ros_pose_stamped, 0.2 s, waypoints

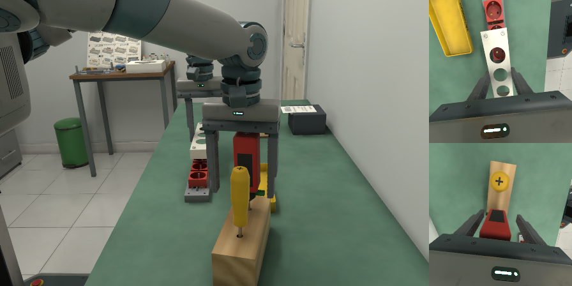R 705 -237 116, 0 0 -100, -98 22 0, 94. L 604 113 86, 0 0 -100, -100 0 0, 57. Base. Camera 697 -825 443, -6 93 -37, 100 5 -4
right_pose: {position: {x: 0.7050, y: -0.2371, z: 0.1163}, orientation: {x: -0.625, y: 0.780, z: 0.000, w: 0.001}}
right_gripper: {position: 0.0936}
left_pose: {position: {x: 0.6042, y: 0.1131, z: 0.0859}, orientation: {x: 0.708, y: -0.706, z: 0.002, w: 0.001}}
left_gripper: {position: 0.0574}
base: {forward: 0.0000, left: 0.0000, turn_left: 0.000}

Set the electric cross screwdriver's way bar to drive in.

right_pose: {position: {x: 0.6949, y: -0.2345, z: 0.1163}, orientation: {x: -0.625, y: 0.780, z: 0.000, w: 0.001}}
left_pose: {position: {x: 0.6110, y: 0.1767, z: 0.0861}, orientation: {x: 0.708, y: -0.706, z: 0.000, w: 0.000}}
left_gripper: {position: 0.0472}
base: {forward: 0.0001, left: -0.0001, turn_left: 0.000}
